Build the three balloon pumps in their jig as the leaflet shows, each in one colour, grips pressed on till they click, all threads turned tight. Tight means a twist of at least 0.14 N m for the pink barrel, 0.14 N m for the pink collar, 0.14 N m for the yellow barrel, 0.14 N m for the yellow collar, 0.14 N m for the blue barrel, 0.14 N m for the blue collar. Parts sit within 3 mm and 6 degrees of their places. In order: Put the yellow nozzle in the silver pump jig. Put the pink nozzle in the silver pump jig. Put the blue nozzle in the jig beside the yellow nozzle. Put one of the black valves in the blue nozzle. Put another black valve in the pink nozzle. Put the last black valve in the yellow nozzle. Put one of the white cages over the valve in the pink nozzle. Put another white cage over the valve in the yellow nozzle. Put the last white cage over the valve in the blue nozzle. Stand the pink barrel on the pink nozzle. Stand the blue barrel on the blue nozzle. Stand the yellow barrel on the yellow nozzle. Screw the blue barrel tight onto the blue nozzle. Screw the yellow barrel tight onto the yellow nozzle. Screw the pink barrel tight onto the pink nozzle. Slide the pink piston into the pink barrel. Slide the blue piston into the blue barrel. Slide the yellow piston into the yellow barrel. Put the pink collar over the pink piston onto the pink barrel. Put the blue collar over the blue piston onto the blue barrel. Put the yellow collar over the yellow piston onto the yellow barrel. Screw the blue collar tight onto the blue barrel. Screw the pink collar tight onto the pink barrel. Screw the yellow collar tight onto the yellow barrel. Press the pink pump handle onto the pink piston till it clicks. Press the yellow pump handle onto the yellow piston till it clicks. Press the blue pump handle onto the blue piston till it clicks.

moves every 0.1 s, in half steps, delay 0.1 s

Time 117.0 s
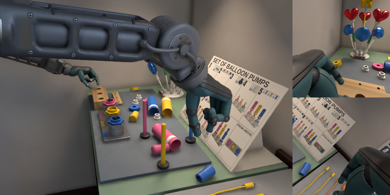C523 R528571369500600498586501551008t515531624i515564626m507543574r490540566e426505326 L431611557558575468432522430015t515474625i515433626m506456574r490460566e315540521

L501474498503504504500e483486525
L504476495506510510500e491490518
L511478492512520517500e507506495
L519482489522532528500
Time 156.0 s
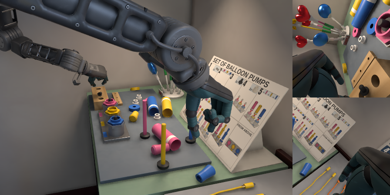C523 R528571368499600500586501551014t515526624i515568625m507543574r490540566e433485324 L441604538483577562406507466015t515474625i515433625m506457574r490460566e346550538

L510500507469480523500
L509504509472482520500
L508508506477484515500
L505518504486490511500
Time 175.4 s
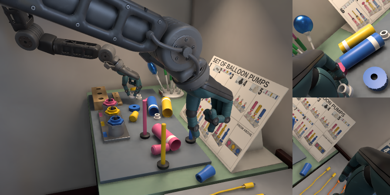C523 R528571368499600500586501551014t515526624i515568625m507543574r490540566e433485324 L478616539501600501400501493014t514468624i524441626m506438625r490457556e366549544

L437454409500514500500
L439454415500512500500
L445458422499512502500
L451466432499510502500
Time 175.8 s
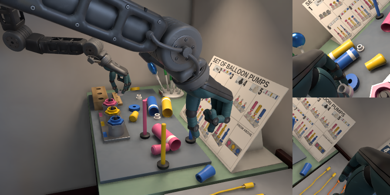C523 R528571368499600500586501551014t515526624i515568625m507543574r490540566e433485324 L464605519502600501400502503014t514468624i524441626m506438625r490457556e351550541

L459476442500508500500
L472494457498506499500
L486516478
L496524494
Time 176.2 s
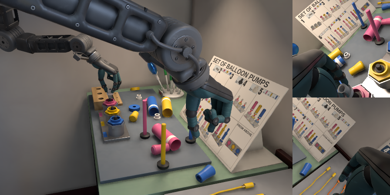C523 R528571368499600500586501551014t515526624i515568625m507543574r490540566e433485324 L457601509502600501400502508014t514468624i524441626m506438625r490457556e347550539

hold
hold
hold
L502500501
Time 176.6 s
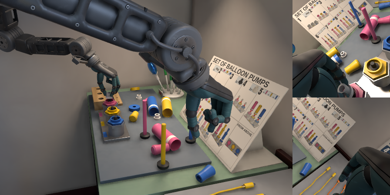C523 R528571368499600500586501551014t515526624i515568625m507543574r490540566e433485324 L457604508501600500400501509014t514468624i524441626m506438625r490457556e347550539

hold
L502506501502502496500
L500510500502502492500t503486496m500505498
L497516501500502491500
L499518502
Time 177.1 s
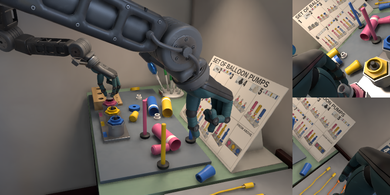C523 R528571368499600500586501551014t515526624i515568625m507543574r490540566e433485324 L457606508506600501401506510014t514468624i524441626m506438625r490457556e345550539

L501518503
L502512501501500498500
L500508500t502486496i498510497m500506498
hold
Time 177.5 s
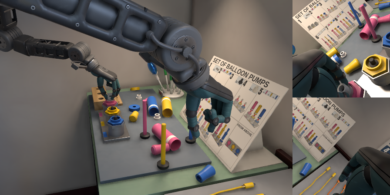C523 R528571368499600500586501551014t515526624i515568625m507543574r490540566e433485324 L457609509507600501401507510012t515467624i524441626m506440624r490457556e345550538

Lt501490497i498508497m500502499r500499500
hold
hold
Lt501495499i500504499m500501500
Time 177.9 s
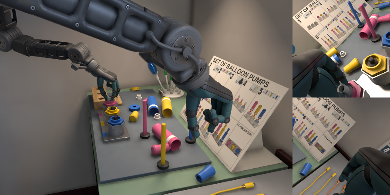C523 R528571368499600500586501551014t515526624i515568625m507543574r490540566e433485324 L457609508507600501401507510012t515468624i523441625m506440624r490456556e345550538

Lt500499500i501500500m500501500r500501500
Lt500502500i500498500m500498500
Lt500504500i499496500m500496500
Lt500508500i499489500m500490500r500501502
Lt500508500r500501505
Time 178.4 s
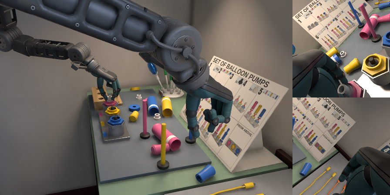C523 R528571368499600500586501551014t515526624i515568625m507543574r490540566e433485324 L457609509507600501401507510019t515471624i523438626m506437625r490457556e345550538

Lt500504500i500494500m500495501r500502507
Lr500502506
L503486499m501500500r500501505
L508462497
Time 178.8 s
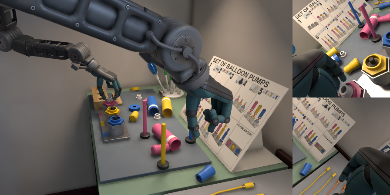C523 R528571368499600500586501551014t515526624i515568625m507543574r490540566e433485324 L457609509507600501401507510032t515477624i523430626m506430626r490460563e345550538

L535462492499504502500
L575486488498508504500i500501500r500500501
L613512482500512504500
L630524479500514504500
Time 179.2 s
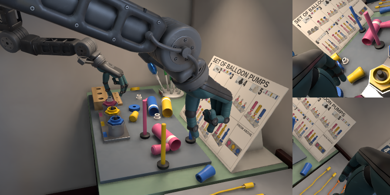C523 R528571368499600500586501551014t515526624i515568625m507543574r490540566e433485324 L470605506505600500401505515032t515477624i523430626m507430625r490460566e359551538

L629528478500514504500
L621528479500514504500
L607526481501512503500e625470494
L592522485501510503500e609464495
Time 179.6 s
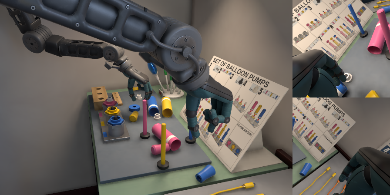C523 R528571368499600500586501551014t515526624i515568625m507543574r490540566e433485324 L492610503501600500403501523032t515477624i523430626m507430625r490460566e380550535

L568524493e581470488
L539532492500504500500e550482480
L515530496e522492486
hold
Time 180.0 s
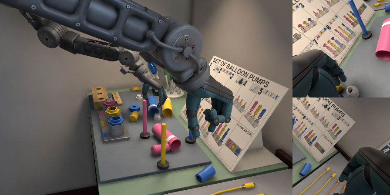C523 R528571368499600500586501551014t515526624i515568625m507543574r490540566e433485324 L505616501500600501404500527032t515477624i523430626m507430625r490460566e398544532

L501504503
hold
hold
L512514495497500501500
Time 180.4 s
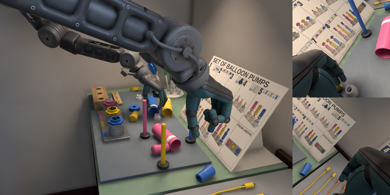C523 R528571368499600500586501551014t515526624i515568625m507543574r490540566e433485324 L505617502501600501404500527032t515477624i523430626m507430625r490460566e399544532

L522528491
L522536491499500502500
L511536496
L502534501
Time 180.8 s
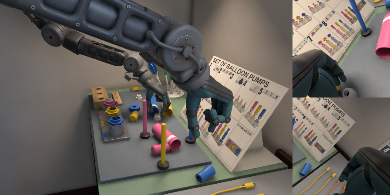C523 R528571368499600500586501551014t515526624i515568625m507543574r490540566e433485324 L508622500499600499404500527032t515477624i523430626m507430625r490460566e404542528

L497526501
L500514500
hold
hold
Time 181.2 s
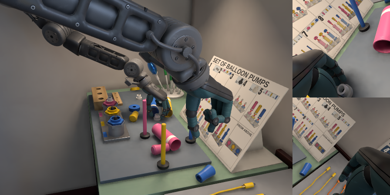C523 R528571368499600500586501551014t515526624i515568625m507543574r490540566e433485324 L508627500500600499404500526032t515477624i523430626m507430625r490460566e406541525

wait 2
Lt500494500i500506500m500504500
hold
Lt500495500i500506500m500504501
Lt500495500i500506500m500504501
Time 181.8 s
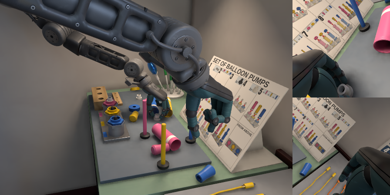C523 R528571368499600500586501551014t515526624i515568625m507543574r490540566e433485324 L508627501500600500404500526022t515472624i523436626m507434625r490460566e406541525

Lt500496500i500506500m500505500
Lt500496500i500507500m500506500
Lt500499500i500507500m500506500
Lt501495499i500503499m500503499
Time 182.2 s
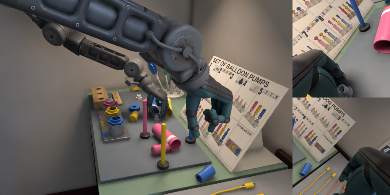C523 R528571368499600500586501551014t515526624i515568625m507543574r490540566e433485324 L508627500500600500404500526015t515470625i524442626m507438626r490460566e406541525

Lt501488496i499503497m499504497r500500498
Lt502482494i499505497m499506496r500500497
Lr500500497
Lt502486496i499507498m500509496r500500497
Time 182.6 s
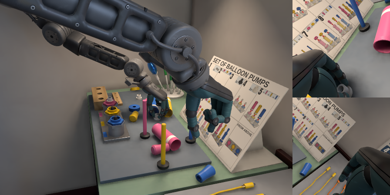C523 R528571368499600500586501551014t515526624i515568625m507543574r490540566e433485324 L508627500500600500404500526013t515467624i524442626m506437626r490460563e406541525

Lr500500497
Lr500500497
hold
L500498500r500499497
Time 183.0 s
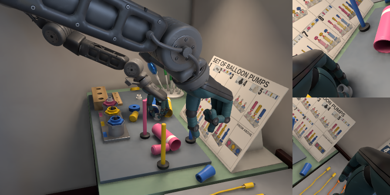C523 R528571368499600500586501551014t515526624i515568625m507543574r490540566e433485324 L508627501500600500404500526013t515468624i524443625m507437626r490460560e406541525

L499482497
L496464498
L478448494498502499500r500499498
L451442487500504500500
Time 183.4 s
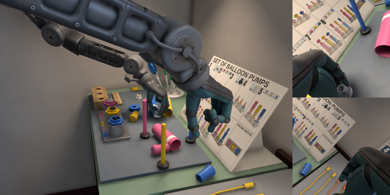C523 R528571368499600500586501551014t515526624i515568625m507543574r490540566e433485324 L508622500500600500404500527013t515467624i524442626m507437626r490459557e404542527

L417446478499508502500
L396452472499512502500r500499499
L386454469500514500500
L386454469500512500500
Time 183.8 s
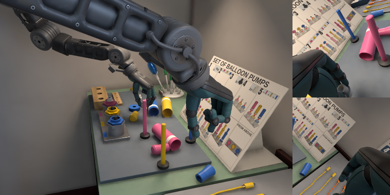C523 R528571368499600500586501551014t515526624i515568625m507543574r490540566e433485324 L491611495500600499406500533013t515467624i524443626m507437626r490458556e389548535

L392458470499512502500
L402464472499512502500
L416472477499510502500
L431482482500508500500
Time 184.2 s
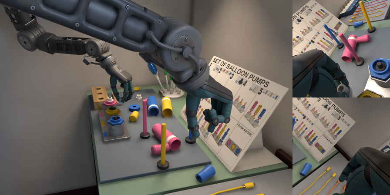C523 R528571368499600500586501551014t515526624i515568625m507543574r490540566e433485324 L470602489500600499409500541013t515467624i524443626m507437626r490457555e371550542

L459504489
L483522494
L496522498499500502500
L500510500
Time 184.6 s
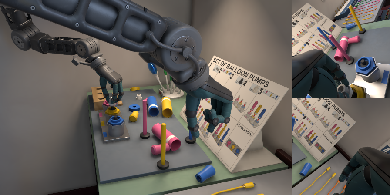C523 R528571368499600500586501551014t515526624i515568625m507543574r490540566e433485324 L462604487500600499410500543013t515467624i524443626m507437626r490457555e364550544

hold
hold
hold
L500506500500500496500
L498512499501500489500
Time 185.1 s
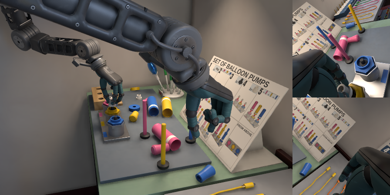C523 R528571368499600500586501551014t515526624i515568625m507543574r490540566e433485324 L462605487500600499410501543013t515467624i524443626m507437626r490457555e364550543

L496518498501500489500
L496518498500500491500t503486496m499510495
L500516500
L500514500
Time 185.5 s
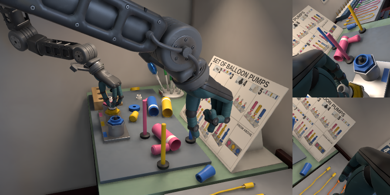C523 R528571368499600500586501551014t515526624i515568625m507543574r490540566e433485324 L462608487506600499410506543013t515467624i524443626m507437626r490457555e361550543

hold
hold
hold
Lt502489497i498505498m500507497
Lt501496499i499502499m500503499
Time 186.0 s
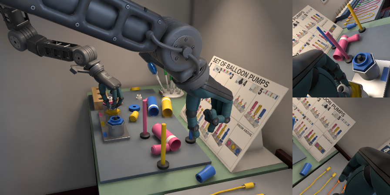C523 R528571368499600500586501551014t515526624i515568625m507543574r490540566e433485324 L462609487506600499410506543013t515468624i524442626m506438626r490457555e361550542

Lt500501500i500499500m500499500
Lt500503500i501497500m500497500
Lt500505500i500495500m500494500
Lt500509500i500488500m500493500r500502505
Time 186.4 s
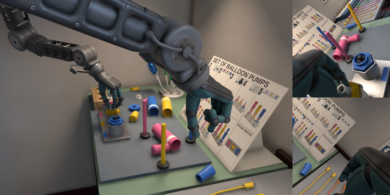C523 R528571368499600500586501551014t515526624i515568625m507543574r490540566e433485324 L462609487506600499410506543017t515470624i524440625m507435626r490457555e361550542

Lt500506500i500491500r500501505
Lt500503500r500501505
Lr500501506
Li499500500
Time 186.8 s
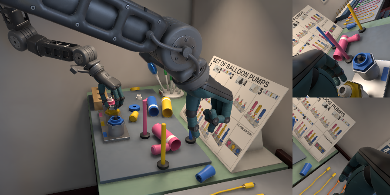C523 R528571368499600500586501551014t515526624i515568625m507543574r490540566e433485324 L462609487506600499410506543032t515477624i524430625m507429626r490459561e361550542

L500496500m500501500r500501504
L502474505500496500500
L504454515500490500500r500500501
L511462550501472503500
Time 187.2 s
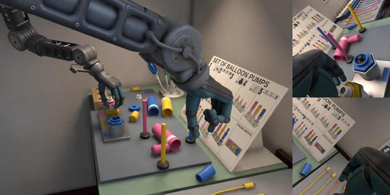C523 R528571368499600500586501551014t515526624i515568625m507543574r490540566e433485324 L462607487507600499410506542032t515477624i523430625m507430626r490460566e360550543

L519484585500452504500
L526500611500438504500
L527504618498432504500
L530506621499430502500
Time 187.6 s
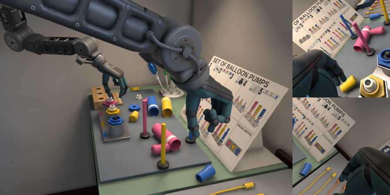C523 R528571368499600500586501551014t515526624i515568625m507543574r490540566e433485324 L466602505504600501400504509031t515477624i523430625m507430626r490460566e356551539

L529506623501430503500e509510467
L527506622500430504500
L529506623498430504500
L530506621498430504500e547506481
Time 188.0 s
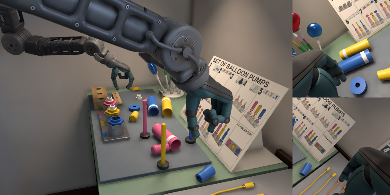C523 R528571368499600500586501551014t515526624i515568625m507543574r490540566e433485324 L471603526502600501406502467031t515477624i523430625m507430626r490460566e358552534

L528508620499430502500e557498506
L527516613499436502500e560494514
L523530594499446502500e556490523
L521550548500468500500e548492512
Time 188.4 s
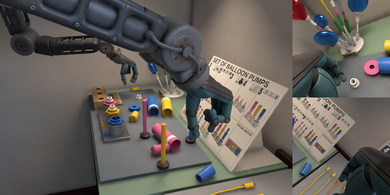C523 R528571368499600500586501551014t515526624i515568625m507543574r490540566e433485324 L477605551500600500431500427031t515477624i523430625m507430626r490460566e368553533

L522564511e538494500
L520562485e531494500
L519546485e529492510
L512524495e517494511
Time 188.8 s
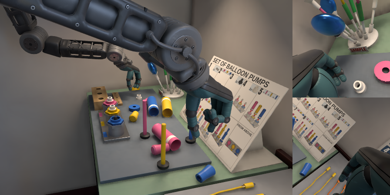C523 R528571368499600500586501551014t515526624i515568625m507543574r490540566e433485324 L481616556500600500443500418031t515477624i523430625m507430626r490460566e377551534

hold
hold
hold
hold
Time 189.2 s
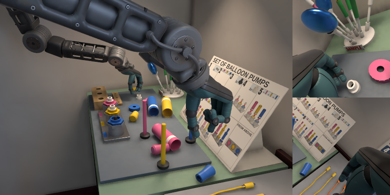C523 R528571368499600500586501551014t515526624i515568625m507543574r490540566e433485324 L482619555500600500442500418031t515477624i523430625m507430626r490460566e379550536

L510508507
L519518511
L522524509
L519524502e526492506
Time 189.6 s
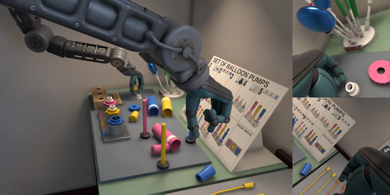C523 R528571368499600500586501551014t515526624i515568625m507543574r490540566e433485324 L485622557500600500442500418031t515477624i523430625m507430626r490460566e383549535

L511522496e522490510
L508516497e516492512
hold
L503504499
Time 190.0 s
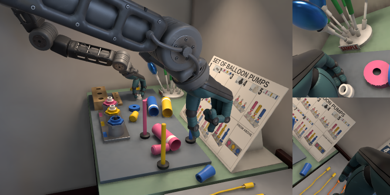C523 R528571368499600500586501551014t515526624i515568625m507543574r490540566e433485324 L487626557500600500442500418031t515477624i523430625m507430626r490460566e386548537

hold
hold
hold
Lt500495500i500505500m500506500
hold
